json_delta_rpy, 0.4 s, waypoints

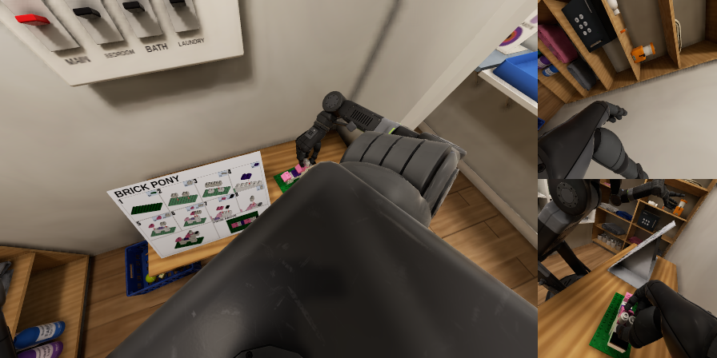R 209 -423 848, -25 14 -96, 30 95 7, 15, tips 15 26 125, 15 69 125, 7 43 74, -10 39 64, -21 39 57. L 534 355 1128, 97 -21 13, -25 -88 40, 96, tips 15 12 123, 21 -106 124, 4 -106 125, -13 -107 122, -28 -104 102. Base. Head -44 62. Camera 38 -46 1436, 33 -33 -88, -69 -72 0

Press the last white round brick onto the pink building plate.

{"right": {"position": {"x": 0.1, "y": 0.1, "z": 15.2}, "grip": 0.32, "thumb": {"thumb_x": 0.0, "thumb_y": -13.2, "thumb_z": -1.0}, "index": {"index_x": -0.2, "index_y": 12.4, "index_z": 0.3}, "middle": {"middle_x": 0.0, "middle_y": 0.1, "middle_z": 0.4}, "ring": {"ring_x": 0.0, "ring_y": 0.9, "ring_z": 1.8}, "little": {"little_x": 0.0, "little_y": 0.0, "little_z": 1.3}}, "left": {"position": {"x": 0.1, "y": -0.1, "z": -0.1}, "rotation": {"roll": -0.1, "pitch": 0.1, "yaw": 0.0}}, "head": {"pan": 0.1, "tilt": -0.1}}
